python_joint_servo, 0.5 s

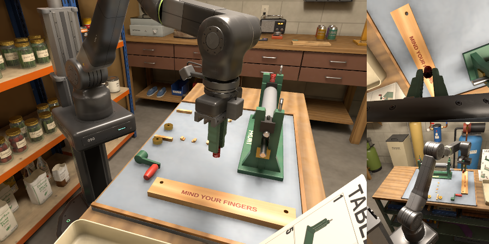R joints -9 51 49 0 81 -5, 712 34 166, -1 -1 -100, -24 97 -1, 16. Torso joints 470. Base. Camera 1025 -314 468, -68 56 -47, 64 77 -1
arm.servo_j([-0.153, 0.890, 0.849, -0.006, 1.409, -0.085])
arm.gripper.move(0.016)
torso.move(0.470)
base.move(0.000, 0.000, 0.000)

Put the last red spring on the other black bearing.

arm.servo_j([-0.318, 0.922, 0.589, 0.002, 1.629, -0.133])
arm.gripper.move(0.014)
